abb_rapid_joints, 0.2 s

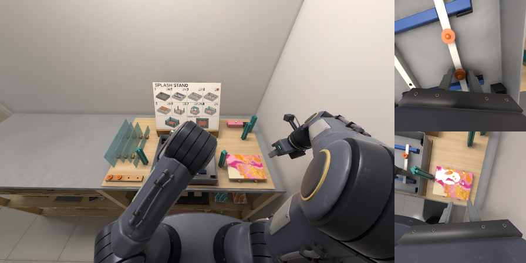R joints -81 27 -118 115 23 58 -62, 361 -332 260, 25 6 -97, 26 -97 0, 32. L joints -57 64 -44 98 32 43 -18, 438 2 42, 0 0 -100, -36 -93 0, 36. Torso joints 577. Base. Head 0 47. Camera 52 -1 730, 68 0 -73, 0 -100 0
T_ROB_R: MoveAbsJ [-80.8,27.2,-118.2,114.8,23.2,58.1,-62.0], vmax, fine, tool0;
T_ROB_R: g_MoveTo 31.9;
T_ROB_L: MoveAbsJ [-57.2,64.0,-44.1,98.2,32.5,42.8,-18.0], vmax, fine, tool0;
T_ROB_L: g_MoveTo 36.4;
Set_torso [576.7];
Set_base [0.0,0.0,0.0];
Set_head [0.0,47.0];

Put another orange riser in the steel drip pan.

T_ROB_R: MoveAbsJ [-80.8,27.3,-118.2,114.8,23.2,58.1,-62.0], vmax, fine, tool0;
T_ROB_L: MoveAbsJ [-58.5,61.9,-45.5,98.3,31.1,45.0,-17.2], vmax, fine, tool0;
Set_base [-0.1,0.0,0.0];
